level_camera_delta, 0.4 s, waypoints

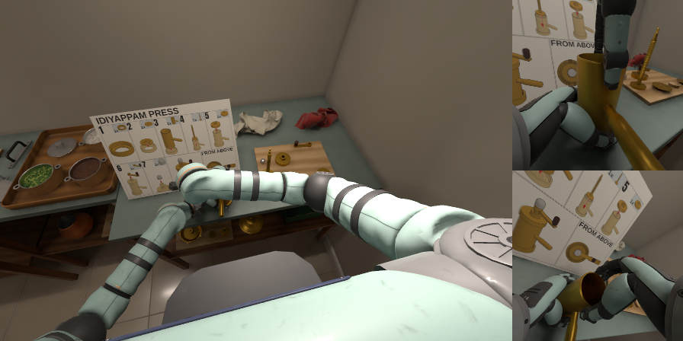R -112 554 317, 0 100 0, 30 0 95, 53, tips 8 5 104, 22 71 105, 5 70 105. L -107 645 314, 77 64 8, 10 1 -100, 53, tips 14 -8 105, 21 -70 105, 7 -79 105. Base. Head -13 54. Camera 661, 1 83 56, 100 -1 0

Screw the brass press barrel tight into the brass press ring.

R500500501500500500516t504493500i499509500m500510500 L499504500499499501485t503473495i497507500m500516498 B500500500
